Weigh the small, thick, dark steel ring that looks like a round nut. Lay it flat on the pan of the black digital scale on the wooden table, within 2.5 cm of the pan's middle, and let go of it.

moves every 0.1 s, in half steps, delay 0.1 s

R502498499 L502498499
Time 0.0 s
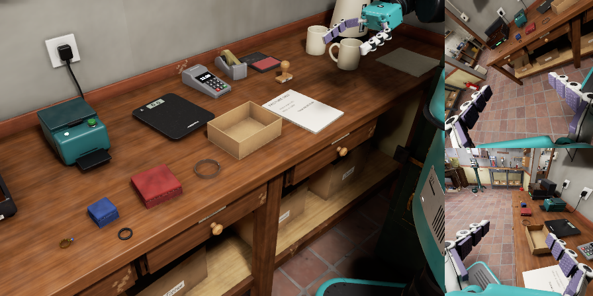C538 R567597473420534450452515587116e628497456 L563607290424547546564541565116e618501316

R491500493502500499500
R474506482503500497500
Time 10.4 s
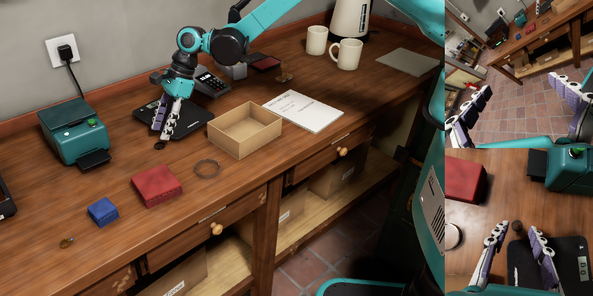C538 R452654469462589475444500583046e559541459 L563607290424547546564540565116e619501316

hold
hold
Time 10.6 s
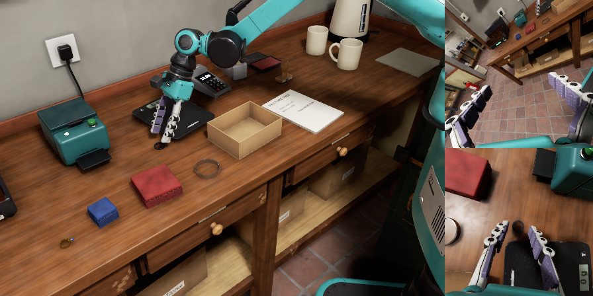C538 R452656469464589472438500579046e557544460 L563607290424547546564540565116e619501316

hold
R497508497
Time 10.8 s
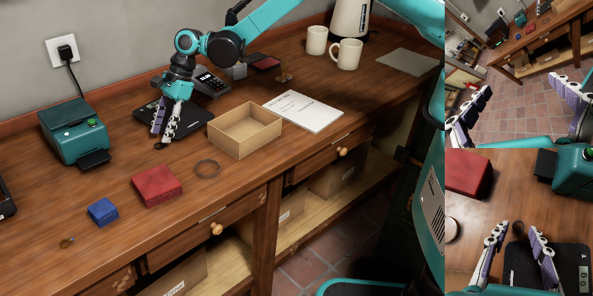C538 R452656469464589472438500578046e557544460 L563607290424547546564541565116e619501316

R494520494
R490526491
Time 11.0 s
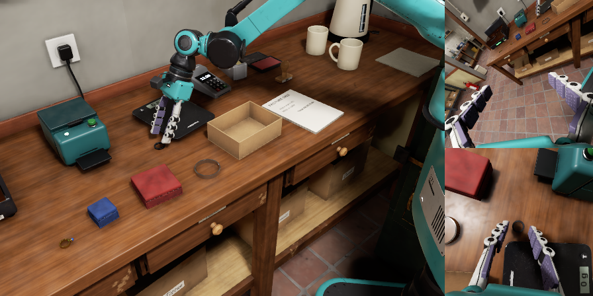C538 R452657468464589472438500578046e557545460 L563607290424547546564541565116e619501316

R491524493
R494518496
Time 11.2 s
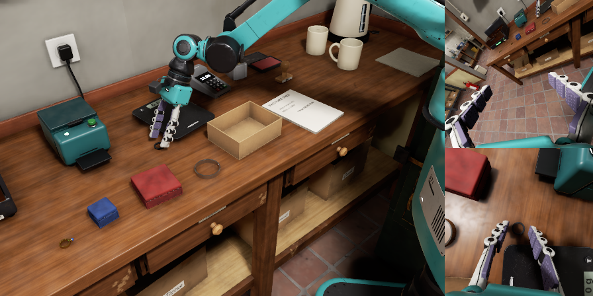C538 R451660467465589472438500578046e556547460 L563607290424547546564540565116e618501316

R497510497
R499504498
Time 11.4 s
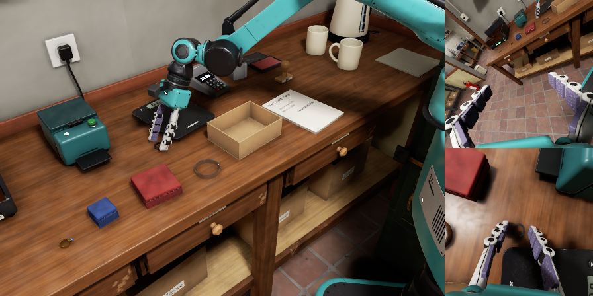C538 R450662467465589472438500578046e555549460 L563607290424547546564540565116e618501316

R500502500
hold
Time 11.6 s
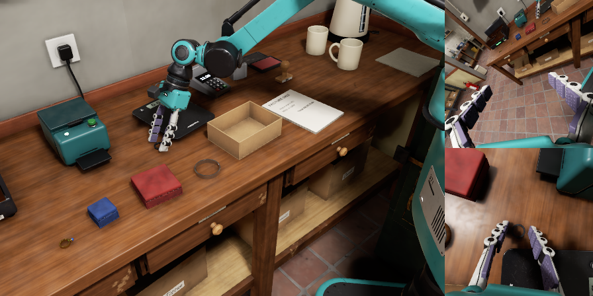C538 R450662467465589472438500578046e555550460 L563607290424547546564541565116e618501316

R500500500499500498460
R500500500499500498490
